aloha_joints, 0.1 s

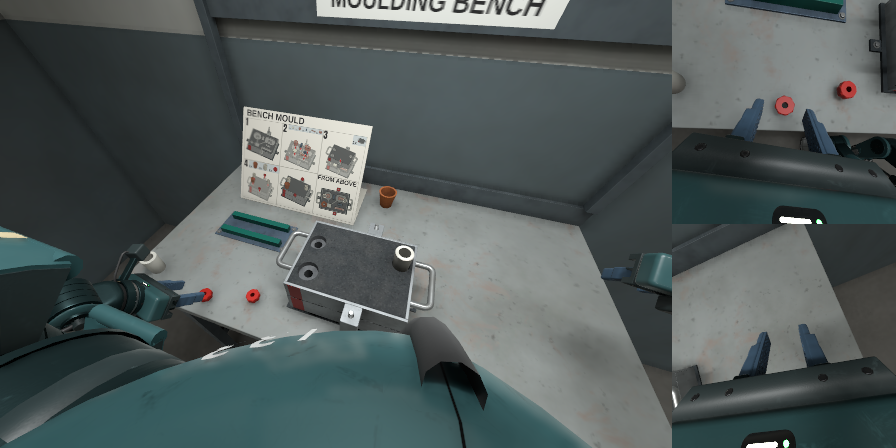R joints 74 85 -83 123 -126 61 57, 460 -382 213, 57 -9 -82, -15 -99 1, 40. L joints 86 124 -135 129 -137 19 19, 234 433 67, 57 -7 -82, -14 -99 0, 54. Torso joints 437. Base. Camera 104 26 583, 63 22 -74, 33 -95 0
[1.510, 2.168, -2.363, 2.247, -2.398, 0.326, 0.333, 0.49, 1.283, 1.476, -1.445, 2.155, -2.198, 1.071, 0.995, 0.36, 0.437, 0.000, 0.000, 0.000]

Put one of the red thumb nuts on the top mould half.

[1.529, 2.163, -2.380, 2.242, -2.408, 0.333, 0.338, 0.49, 1.283, 1.475, -1.445, 2.155, -2.198, 1.071, 0.995, 0.36, 0.437, 0.000, 0.000, 0.000]
